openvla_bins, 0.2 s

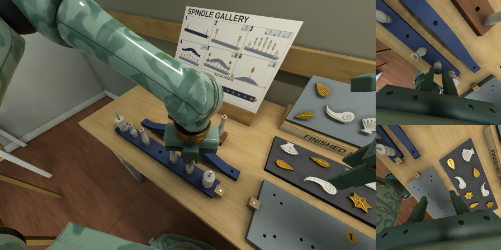R 289 83 245, 0 64 77, 81 -45 37, 56. L 8 91 370, 0 65 76, 100 5 -4, 20. Base. Head 13 50. Camera 450, 0 -64 -76

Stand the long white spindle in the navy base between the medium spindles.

128 128 128 128 128 128 131 140 107 126 128 131 132 98 128 128 128 128 128
